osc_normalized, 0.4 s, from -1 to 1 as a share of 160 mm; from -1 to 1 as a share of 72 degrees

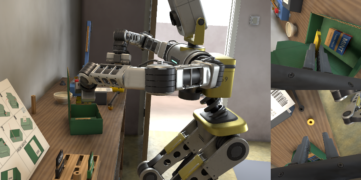R 323 -218 857, 9 24 -97, -94 35 0, 30. L 477 34 838, 6 -76 -64, -5 64 -77, 6. Base. Camera 503 1253 1203, -18 -95 -26, -98 17 5

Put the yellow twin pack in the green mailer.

[0.000, 0.000, 0.000, 0.000, 0.000, 0.000, 0.46, 0.001, -0.035, -0.149, -0.001, -0.001, -0.001, 0.63, 0.000, 0.000, 0.000]
